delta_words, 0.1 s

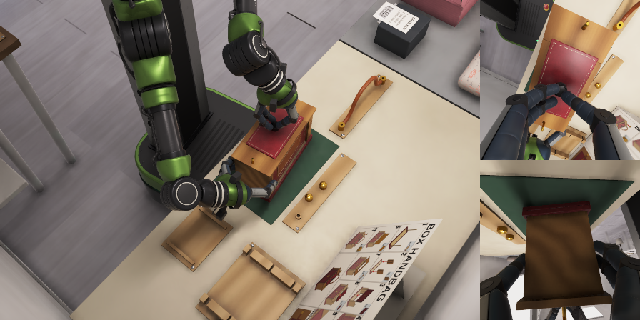R -15 1167 638, 43 59 69, -85 0 53, 94, tips 0 -56 145, 12 56 147, -12 56 147. L 41 1069 724, -2 100 1, 96 2 -28, 4, tips 0 11 146, 12 -9 146, -12 -10 146. Base. Camera 2039, -4 86 50, 100 4 0

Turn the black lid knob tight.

R right 0 close 15t500509501i500493501m500494501 L right 1 down 3 tipnear 1 cw 38 tipright 1 open 1t500500500i500499501m500499500 B500500500
